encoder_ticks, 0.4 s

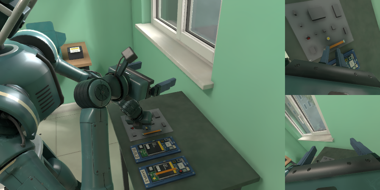R joints 41 35 -13 143 -131 74 32, 436 -111 470, 78 60 -16, 59 -80 -12, 110. L joints 40 27 -67 102 17 -101 -58, 466 164 57, 39 34 -86, 85 -49 19, 21. Torso joints 448. Base. Camera 299 -669 757, 15 84 -53, 98 -20 -3
2511,2451,1897,3673,555,2891,2411,110,2504,2360,1289,3206,2236,897,1388,21,448,0,0,2048

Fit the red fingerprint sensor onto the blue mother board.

2511,2451,1896,3673,555,2891,2411,110,2436,2377,1448,3204,2361,831,1542,21,448,0,0,2048
